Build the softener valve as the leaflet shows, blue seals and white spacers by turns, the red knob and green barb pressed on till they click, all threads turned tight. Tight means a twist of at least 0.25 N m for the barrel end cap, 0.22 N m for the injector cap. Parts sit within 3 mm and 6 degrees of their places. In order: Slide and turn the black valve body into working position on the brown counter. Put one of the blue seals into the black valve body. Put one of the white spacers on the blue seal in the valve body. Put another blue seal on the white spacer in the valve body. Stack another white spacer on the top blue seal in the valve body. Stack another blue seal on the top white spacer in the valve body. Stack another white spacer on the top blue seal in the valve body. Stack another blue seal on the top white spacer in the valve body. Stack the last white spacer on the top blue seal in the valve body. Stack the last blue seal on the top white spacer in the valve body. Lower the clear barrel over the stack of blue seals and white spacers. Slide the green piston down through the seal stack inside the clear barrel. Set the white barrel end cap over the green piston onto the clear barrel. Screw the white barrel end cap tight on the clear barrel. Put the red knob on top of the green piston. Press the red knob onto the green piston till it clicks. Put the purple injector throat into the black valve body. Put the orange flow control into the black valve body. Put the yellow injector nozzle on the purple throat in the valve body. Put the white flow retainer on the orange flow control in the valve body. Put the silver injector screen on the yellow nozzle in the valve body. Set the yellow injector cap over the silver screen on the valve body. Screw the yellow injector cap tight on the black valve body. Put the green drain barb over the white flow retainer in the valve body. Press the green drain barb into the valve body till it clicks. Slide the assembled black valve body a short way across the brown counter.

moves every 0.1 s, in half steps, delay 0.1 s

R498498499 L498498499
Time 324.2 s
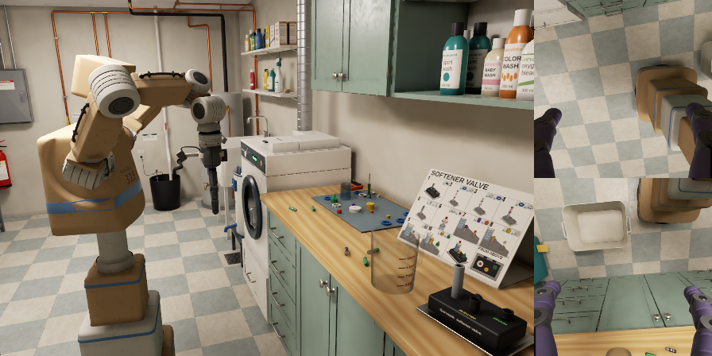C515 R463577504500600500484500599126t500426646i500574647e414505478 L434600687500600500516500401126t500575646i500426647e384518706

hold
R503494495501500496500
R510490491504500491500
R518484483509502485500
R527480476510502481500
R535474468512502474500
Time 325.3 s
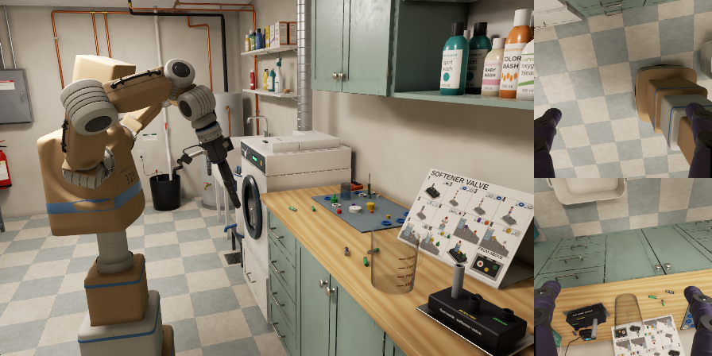C515 R479567491535593515486489598126t500426646i500574647e404513462 L434600687500600500516500401126t500575646i500426647e384518706

R551450402520520449500e463580437
R546454391519526447500e464592441
R540464382520530449500e466604449
R532478378521534453500
R527496375524538457500
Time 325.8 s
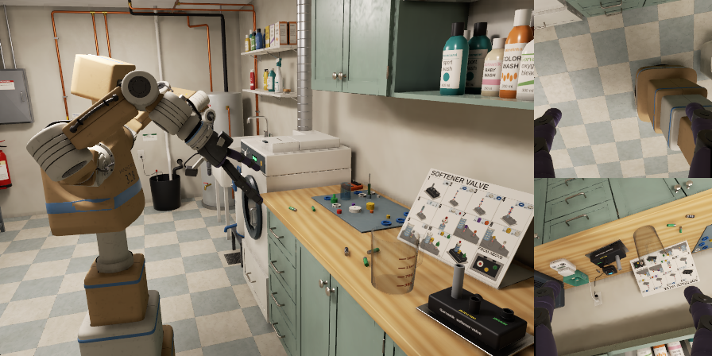C515 R493555464574564519497475597126t500426646i500574647e394535446 L434600687500600500516500401126t500575646i500426647e384518706

R522516377525542462500
R520542385527544468500
R519568398531544475500e522640519
R523592420533542485500e534636537
R529606451535538493500e545622552
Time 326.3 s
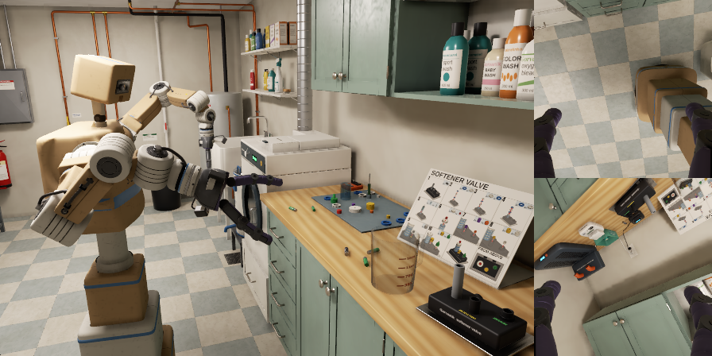C515 R500562432593536500519449584126t500426646i500574647e394569444 L434600687500600500516500401126t500575646i500426647e384518706

R532616473545540497500e555616570
R530608490557542498500e565602584 L497498503
R530598505570544498500e570582593
R532598521583548501500e579564604
R530584521596560504500e581538605
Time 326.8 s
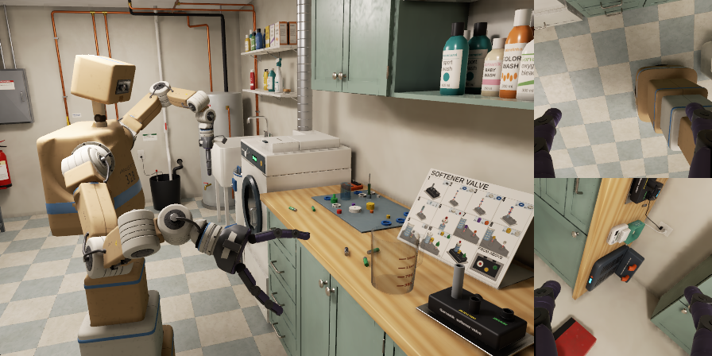C515 R509591424591537484541418541126t500426646i500574647e409596462 L434600687500600500516500401126t500575646i500426647e384518706

R520560507600570505500e570512587
R503538495597572506500e555494562
R488524495586568506500e542488541
R483518505578562507500e533486531
R484516519574554506500e527484526
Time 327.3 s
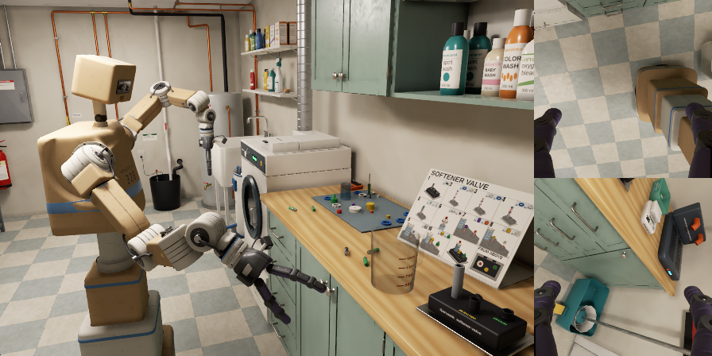C515 R513608426577559477539427444126t500426646i500574647e425599482 L434600687500600500516500401126t500575646i500426647e384518706

R487514530567546505500e524482521
R489510538562538507500e521484517
R490506542553530507500e518486514
R492502541545524505500e516486512
R495498536536520505500
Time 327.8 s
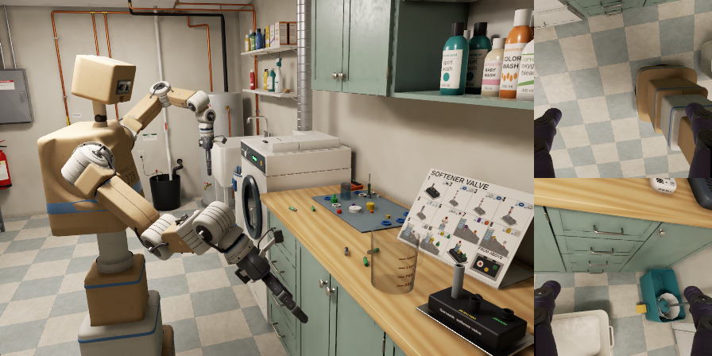C515 R510613434566574490511477403126t500426646i500574647e432596489 L434600687500600500516500401126t500575646i500426647e384518706

R497496528528514503500
R497498519519508501500
hold
R497496503502500501500
hold
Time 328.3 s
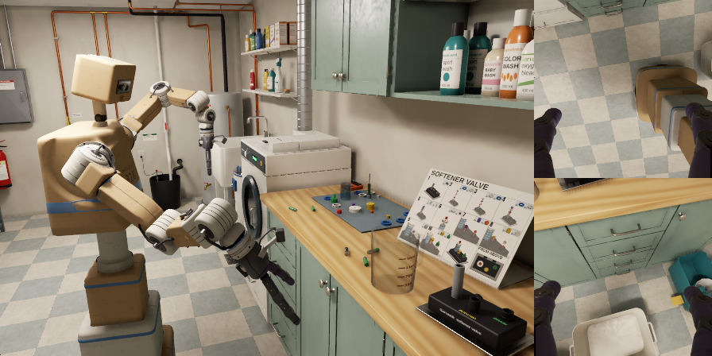C515 R509613441564577500500500400126t500426646i500574647e434594491 L434600687500600500516500401126t500575646i500426647e384518706

hold
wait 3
R496494501
hold
R496494501
hold
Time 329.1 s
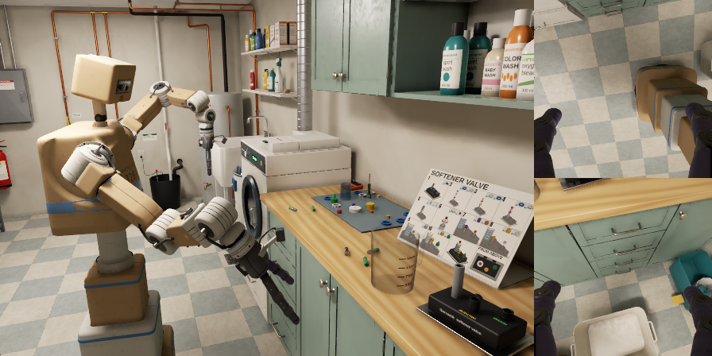C515 R509613441563577500500500400126t500426646i500574647e434593490 L434600687500600500516500401126t500575646i500426647e384518706

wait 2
B502500500
B505500501
R499498502 B510500502
B515500503
B519500503
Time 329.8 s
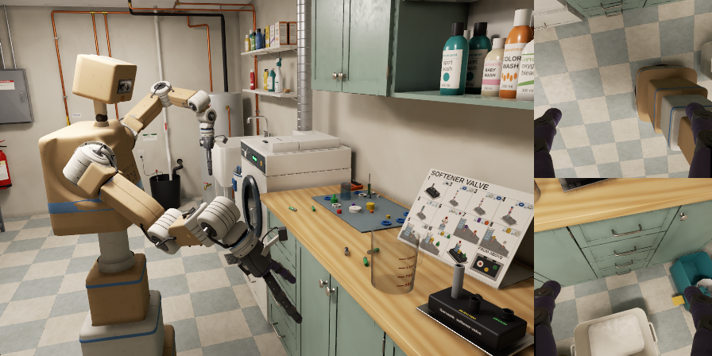C515 R511612442563577500500500400126t500426646i500574647e436593491 L435600688500600500517500401126t500575646i500426647e386518706

B523500504
B527500505
B531500505
B534500505
B537500506
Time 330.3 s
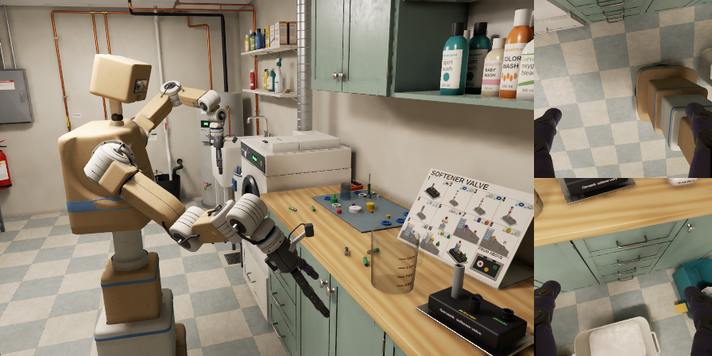C515 R526612446563577501502500400126t500426646i500574647e450593494 L447600691500600500518500402126t500575646i500426647e397518709

B540500507
B542500507
B543500508
B546500508
B547500508
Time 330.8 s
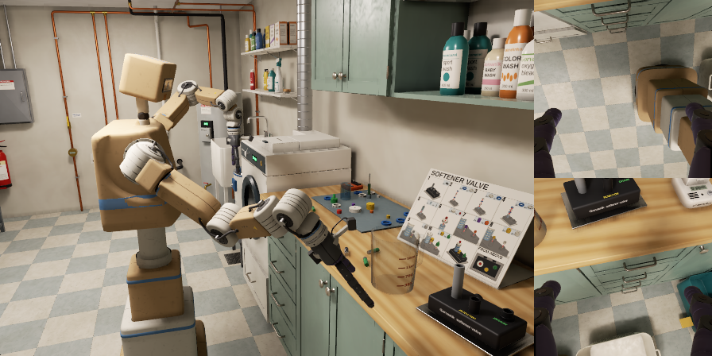C515 R551613454563577503504500400126t500426646i500574647e474593500 L465600697500600500521500402126t500575646i500426647e414518713

B547500508
B547500508
B545500508
B546500508
B544500507
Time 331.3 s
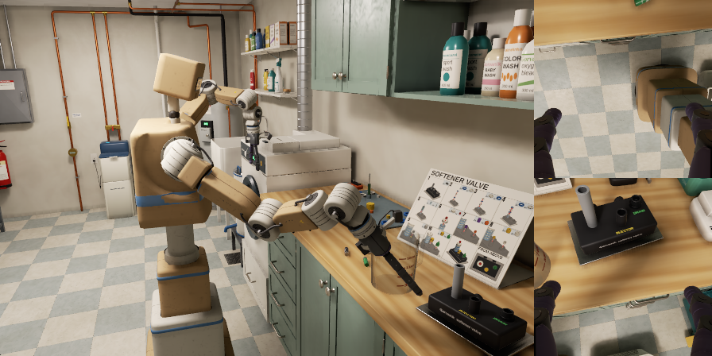C515 R579613464563577505507500400126t500426646i500574647e500593508 L486600704500600500524500403126t500575646i500426647e434518719

B542500507
B540500507
B538500507
B535500506
B531500505
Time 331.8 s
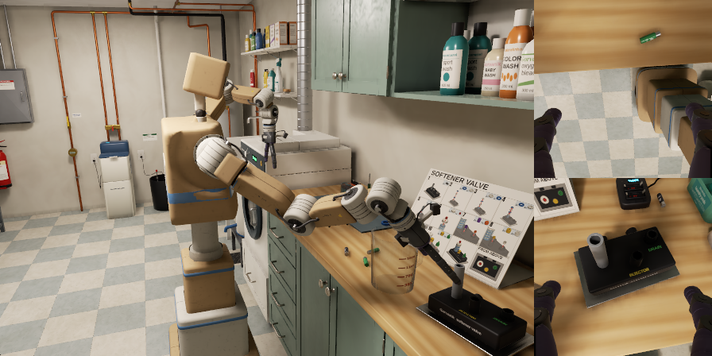C515 R604613474563577506510500401126t500426646i500574647e524594516 L504600711500600500526500403126t500575646i500426647e452518725

B527500504
B523500504
B519500504
B515500503
B510500501
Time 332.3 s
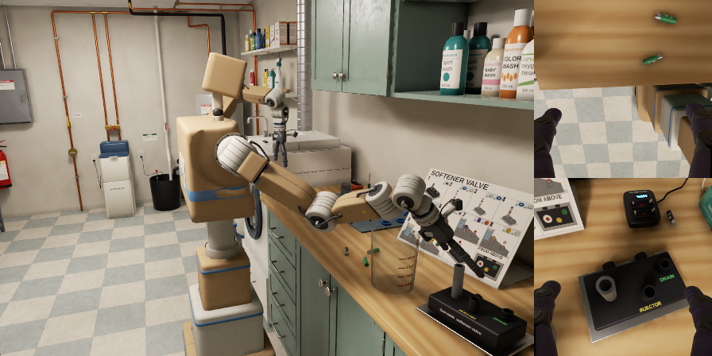C515 R619613480563577508512500401126t500426646i500574647e538594521 L516600716500600500528500404126t500575646i500426647e463518729

B505500501
hold
hold
hold
hold
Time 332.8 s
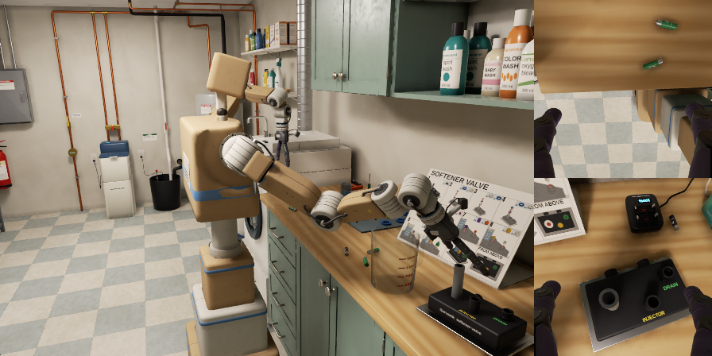C515 R622612482563577508512500401126t500426646i500574647e541594522 L518600717500600500528500404126t500575646i500426647e466518730

R501506489t500505500i500494500
R502516475499498498500t500512500i500488500
R503526462501496498500t500512500i500489500
R503530456501496496500t500510500i500490500
R502528460499496496500t500507500i500489500
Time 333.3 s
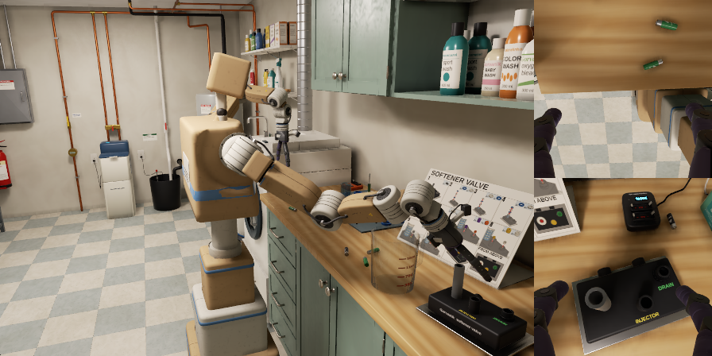C515 R623616477563577509514500401110t500436646i500563647e542592519 L518600717500600500528500404126t500575646i500426647e466518730

R503524470t500504500i500489500
R500526475498498499500t500499501i500489499
R498532476i500489499
R498532478i500489500
R499518480i500488500
